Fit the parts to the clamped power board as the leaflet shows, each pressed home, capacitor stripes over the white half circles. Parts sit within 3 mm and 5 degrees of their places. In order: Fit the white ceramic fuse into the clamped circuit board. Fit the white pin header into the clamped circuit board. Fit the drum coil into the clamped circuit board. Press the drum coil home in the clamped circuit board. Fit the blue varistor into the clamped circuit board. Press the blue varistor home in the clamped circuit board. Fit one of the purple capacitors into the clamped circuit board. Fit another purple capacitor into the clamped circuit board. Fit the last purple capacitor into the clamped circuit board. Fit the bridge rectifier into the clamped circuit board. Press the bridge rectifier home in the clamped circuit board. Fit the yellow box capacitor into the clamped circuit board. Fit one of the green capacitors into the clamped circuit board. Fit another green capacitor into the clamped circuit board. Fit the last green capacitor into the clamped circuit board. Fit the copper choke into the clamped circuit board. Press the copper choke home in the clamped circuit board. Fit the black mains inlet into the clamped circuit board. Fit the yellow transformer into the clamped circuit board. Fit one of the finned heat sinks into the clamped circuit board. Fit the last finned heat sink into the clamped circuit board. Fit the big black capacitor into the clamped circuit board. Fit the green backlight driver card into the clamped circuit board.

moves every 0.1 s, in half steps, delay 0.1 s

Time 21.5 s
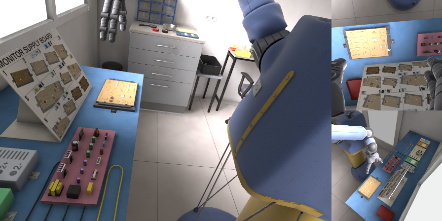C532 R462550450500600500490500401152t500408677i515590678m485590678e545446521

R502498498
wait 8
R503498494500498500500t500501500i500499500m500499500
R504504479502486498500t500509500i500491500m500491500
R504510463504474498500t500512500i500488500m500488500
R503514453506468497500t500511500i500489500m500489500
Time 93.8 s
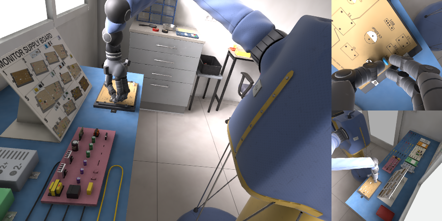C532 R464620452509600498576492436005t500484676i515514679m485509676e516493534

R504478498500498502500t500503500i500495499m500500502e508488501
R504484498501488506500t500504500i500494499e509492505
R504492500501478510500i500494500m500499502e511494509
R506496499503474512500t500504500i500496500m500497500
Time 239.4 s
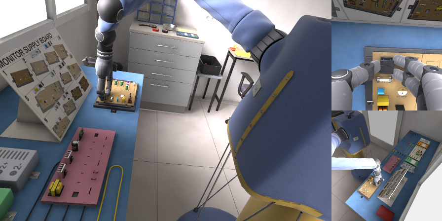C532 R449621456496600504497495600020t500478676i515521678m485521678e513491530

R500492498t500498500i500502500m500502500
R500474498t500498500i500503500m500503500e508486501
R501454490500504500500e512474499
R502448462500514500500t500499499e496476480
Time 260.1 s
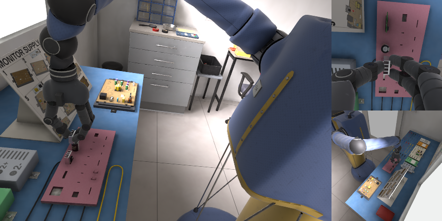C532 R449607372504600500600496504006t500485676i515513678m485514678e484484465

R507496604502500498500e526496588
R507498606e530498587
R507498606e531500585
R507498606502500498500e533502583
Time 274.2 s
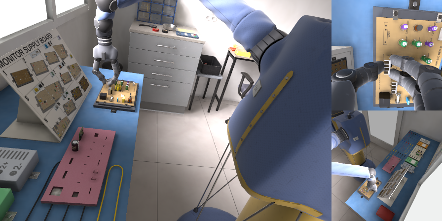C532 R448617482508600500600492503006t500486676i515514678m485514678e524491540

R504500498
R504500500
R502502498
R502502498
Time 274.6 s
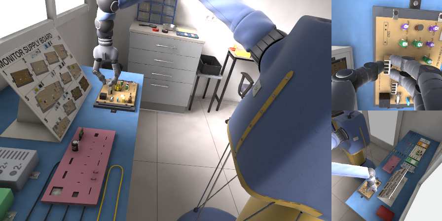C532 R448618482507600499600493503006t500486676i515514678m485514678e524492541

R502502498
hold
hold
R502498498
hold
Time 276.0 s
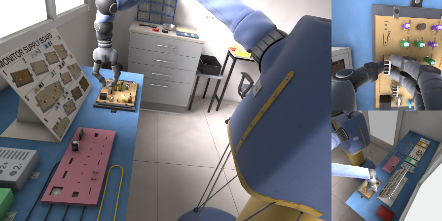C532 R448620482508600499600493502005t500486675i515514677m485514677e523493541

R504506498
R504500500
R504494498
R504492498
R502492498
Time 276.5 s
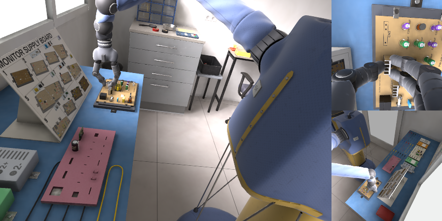C532 R448620482508600499600492502006t500486676i515514678m485514678e523493541

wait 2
Rt500510496i500492497m500492497
Rt500501500i500499500m500499500
Rt500499500i500502500m500501500
R502490498i500500499
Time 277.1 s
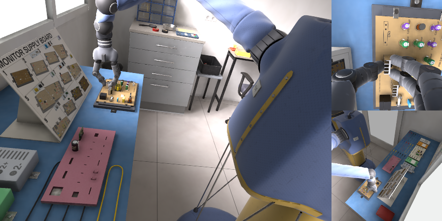C532 R448620482508600499600492502008t500485676i515515678m485515678e524493541

R502474498t500500499i500501499m500501499
R501458492t500498499i500502499m500502499e506480495
R502452464t500497499i500504500m500504500e494474483
R501456432t500496500e478478468
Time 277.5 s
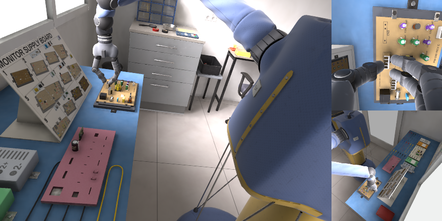C532 R448614481507600499600493502011t500483676i515517677m485517677e525491541

R500472407t500496501e463486458
R499486398500498500500e455492453
R499494396e452496449
R501498393e452498447
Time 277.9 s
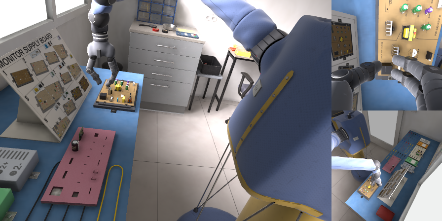C532 R447609461507600499600493503018t500479676i515520678m485520678e518486532

R501498393e452500445
R500496393500500502500e452502443
R500498391e453502439
R500498393e455502436
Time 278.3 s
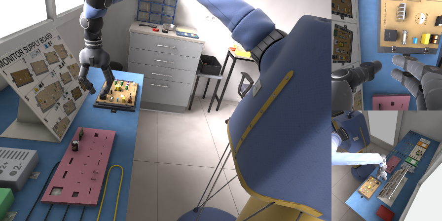C532 R447609438507600500600493503019t500479676i515520678m485520678e507485519

R501496393498498502500e457502434
R500496393
R501498393
R501498393500500502500
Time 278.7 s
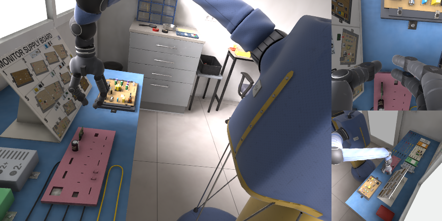C532 R447609415506600500600494504019t500479676i515520678m485520678e498484503

R501498393e463502421
R501498395
R501500397
R501504401
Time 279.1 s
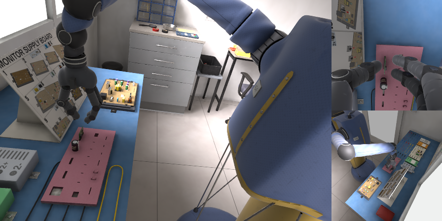C532 R447609393505600500600495504019t500479676i515520678m485520678e490484486

R501510415500498502500
R501516434e478516444
R501524458e484516464
R501524476
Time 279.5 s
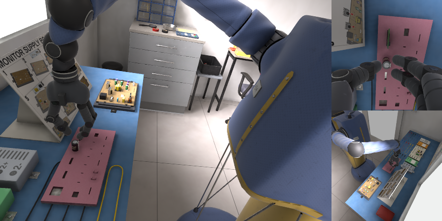C532 R447612376505600501600495505019t500479676i515520678m485520678e484487470

R501514490
hold
R502498498
hold
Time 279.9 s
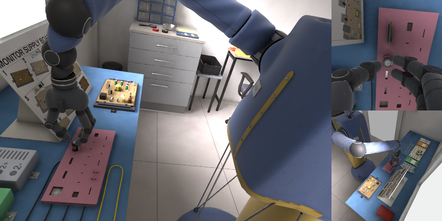C532 R446615375505600501600495505019t500479676i515520678m485520678e482489467

hold
R502502498
R504506500
R504512500
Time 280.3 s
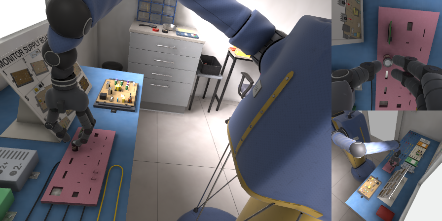C532 R446616375505600500600495505019t500479676i515520678m485520678e482489467

R502514498
R502514498
R502512498
R502510498
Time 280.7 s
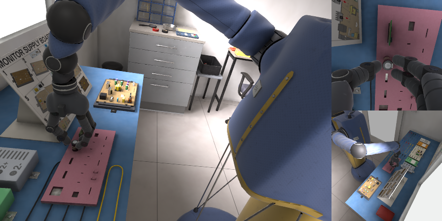C532 R447619375505600500600495505019t500479676i515520678m485520678e481491467

R502506498
hold
hold
R502498498t500504500i500497500m500496500
Rt500505500i500496500m500495500
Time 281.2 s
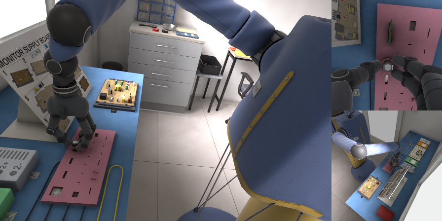C532 R447621375505600500600495505019t500479676i515520678m485520678e481492467

hold
Rt500499500i500501500m500495500
Rt500499500m500495500
Rm500495500
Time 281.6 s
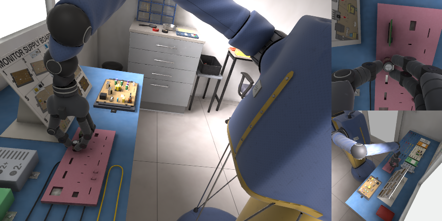C532 R447621375505600500600495505013t500481677i515518678m485516678e481493467

Rt500505498i500498499m500498499
Rt500510497i500494499m500496498
Rt500511496i500493498m500496497
Ri500492498m500494497
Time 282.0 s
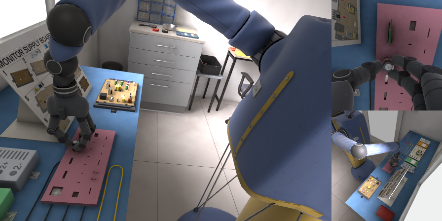C532 R447621375505600500600495505011t500482676i515519678m485513678e481493467

Rt500510496i500490497m500493497
R502494498t500512495i500489496m500491496
R502492498m500492497
R502486500i500489496m500492497
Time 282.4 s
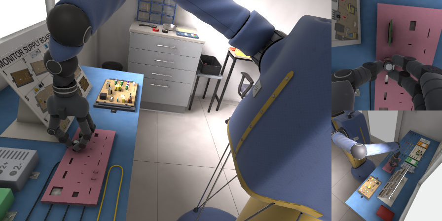C532 R447620375505600500600495505009t500484676i515518678m485512677e481492467

R502482500
R502478498
R502476496
R502484498
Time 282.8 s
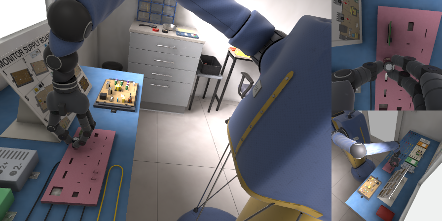C532 R447617375504600500600496505009t500484676i515518678m485512677e482491468

R502494498
R502498498
hold
R502494498
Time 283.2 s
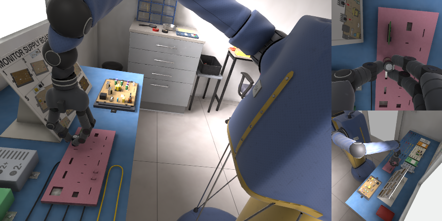C532 R447615375505600500600495505009t500484676i515518678m485512677e482490468

R502476498
R505458506
R510452535e522470536
R515460567e529470561
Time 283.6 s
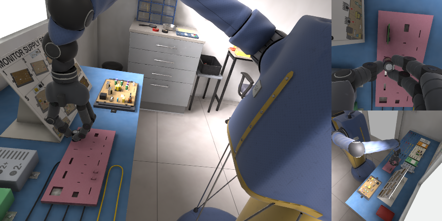C532 R447610376504600500600496505009t500484676i515518678m485512677e483487469

R520474590500498498500e531482579
R523488600502498498500e531492585
R523496604e533498585
R523496602504500498500t500514495i500487495m500491497e537496582
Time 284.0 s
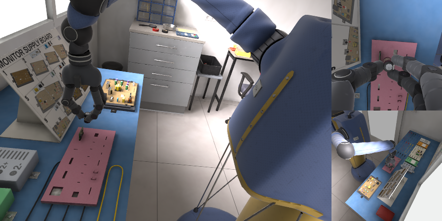C532 R451606396505600501600495506009t500484676i515518678m485512677e490482485

R525496602t500512495i500488495m500492497e539500580
R525498600504500496500t500513495i500487495m500491497e538502576
R523498602t500512495i500488495m500492497e543502578
R523498602502498498500t500513494i500487495m500491496e547502577
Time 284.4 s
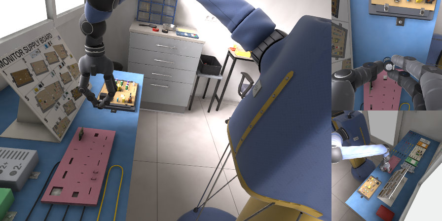C532 R456605419506600502600494506008t500484676i515518678m485512677e499481504

R523496604504498498500t500511495i500488495m500493497e548504573
R523496604t500513494i500487495m500491496e552504571
R523498602504500498500t500512495m500492497e554506571
R523498602t500514494i500486495m500491496e554508569
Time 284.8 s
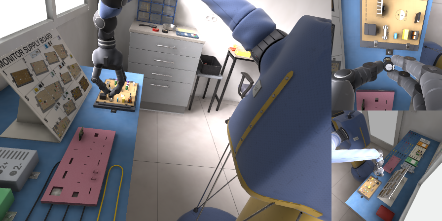C532 R461605442507600503599493507008t500484676i515518677m485512677e511481521

R523502600t500512495i500488495m500492497e553512565
R522508594504498498500i500488496m500493498e551514561
R517524569t500513495i500487495m500492497e531522543
R512538541t500515493i500485494m500490496e511528527
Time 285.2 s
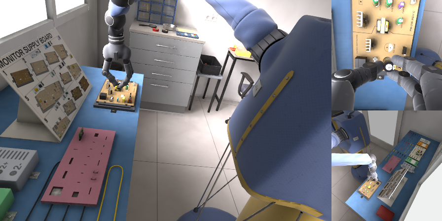C532 R465607463508600504599491508008t500484676i515518677m485512678e523483535

R506540517t500514494i500486494m500491496e495526513
R502534504t500511495i500488495m500493497e490522505
R500518498t500511496e492514501
Ri500488496e498508502
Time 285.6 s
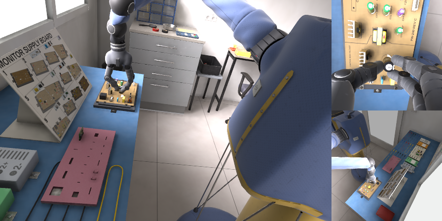C532 R466616467509599504599491508008t500484676i515517677m485512677e524488539

hold
hold
R504498498498502502500
R504500498496502504500
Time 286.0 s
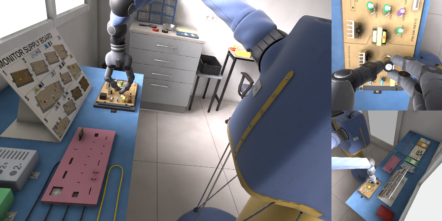C532 R466616467509600505599491507009t500483676i515517677m485512677e523488539

R504500500
R502500500498500502500
R502500498498500502500
R502500498
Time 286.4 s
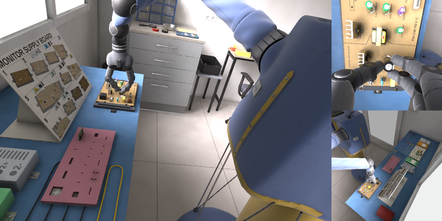C532 R466617467507600502600493507009t500483676i515517677m485512677e525490541

hold
R502500496
hold
R502500498
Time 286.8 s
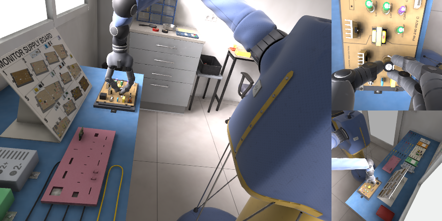C532 R466617467506600502600494507009t500483676i515517677m485512677e526490541

R502500498
R502502498
hold
hold
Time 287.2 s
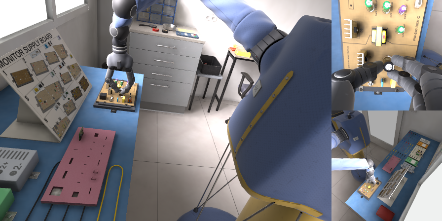C532 R466618467506600502600494507009t500483676i515517677m485512677e525491541

hold
R502498498
R502502498502500500500
R502506498
R502508498
R502510500t500514494i500486494m500493497
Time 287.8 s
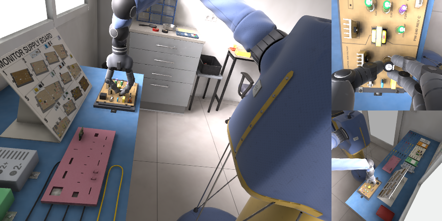C532 R466619467506600503600493507008t500484676i515517677m485512677e524491541

R502512500t500515494i500485494m500491497
R502514500t500517493i500483493m500490496
R502510500
R502504500t500517492i500486495m500488495
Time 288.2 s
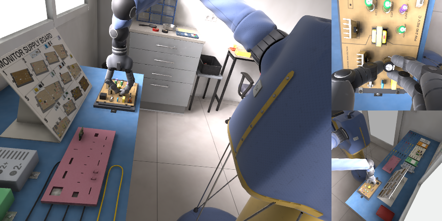C532 R466619467506600503600494507007t500484676i515517677m485511677e524491541

R502498500
R504494500
R504492500
R502492498
hold
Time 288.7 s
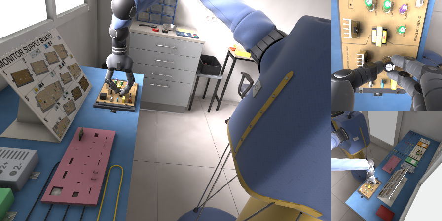C532 R466619467506600503600493507008t500484676i515518677m485511677e524491541

hold
Rt500509497i500493498m500494498
Rt500501500i500499500m500499500
Rt500499500i500501500m500501500
R502490500t500498499i500502499m500502499
R502472498i500502499m500502499e508486499
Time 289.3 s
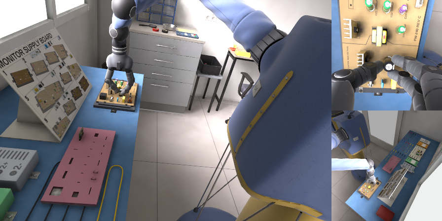C532 R466619467506600503600494507010t500483677i515519678m485512678e525491541

R501454490e508476495
R492454459e485476475
R482464426500502500500t500502501i500498501m500499501e461480454
R475478402e443488438
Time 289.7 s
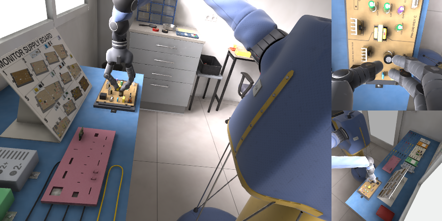C532 R465611463506600503600494507013t500482675i515521677m485514677e525486539

R473490394t500502501i500497501e438492432
R474496390498500500500t500503500i500496500e438496428
R476498390t500502500i500495500e440500428
R476496390498500502500t500501500i500499500e442502426
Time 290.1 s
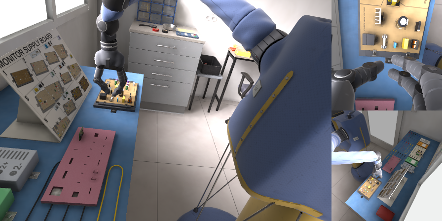C532 R460609442506600503600493506009t500484676i515518678m485513678e511483523

R474498390t500503499i500498499m500497499e443504422
R474498390498502502500t500500501i500498500m500500501e447508423
R474498392496502502500t500502499m500498499e451510423
R474500394t500504499i500496499m500497499e455510422
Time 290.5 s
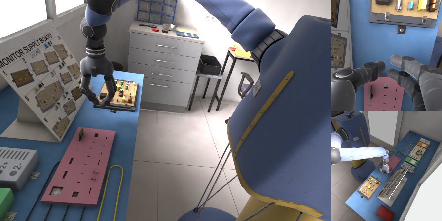C532 R454609418506600502600494505005t500486676i515515677m485512678e499483504

R477504398t500499500i500499500m500501500e457514422
R480512410t500498501e460520428
R484518427i500501501e468520443
R491524453
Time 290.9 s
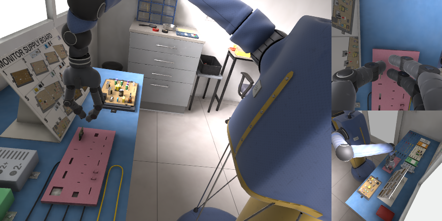C532 R448610397505600501600495505003t500486676i515513677m485512678e490485487

R495526474
R499516490498500502500
hold
hold
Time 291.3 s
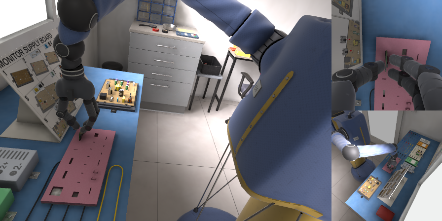C532 R447616390505600501600495505005t500485677i515514678m485513678e486488481

R504498498
hold
hold
R502502498500502500500
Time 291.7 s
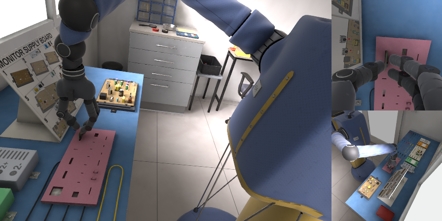C532 R447615390505600500600495505005t500485677i515514678m485513678e486488481

R504506498
R502510500
R502512500
R502512498
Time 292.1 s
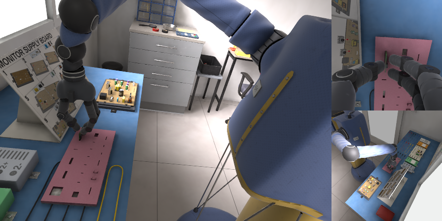C532 R447617390505600500600495504005t500485677i515514678m485513678e485490481

R502510498
R502508498
R502506498
hold
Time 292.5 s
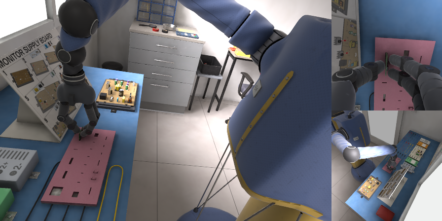C532 R447620390505600500600495504005t500485677i515514678m485513678e485491481

hold
Rt500504500i500496500m500496500
Rt500505500i500495500m500495500
Rt500505500i500495500m500495500
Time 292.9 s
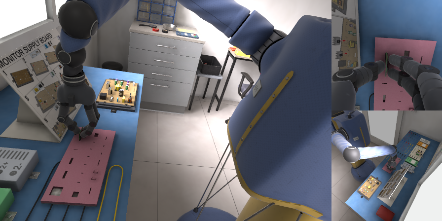C532 R447620390505600500600495504003t500487677i515512678m485512678e484492481

Rt500503499i500498499m500497499
Rt500510495i500492496m500492496
Rt500518490i500487493m500486493
Rt500520489i500485492m500484492
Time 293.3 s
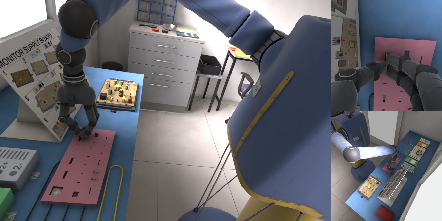C532 R447620390505600500600495504000t500490676i515509678m485510678e484492481

Ri500485493
Rm500487495
R500496500
R500492498
R500486498
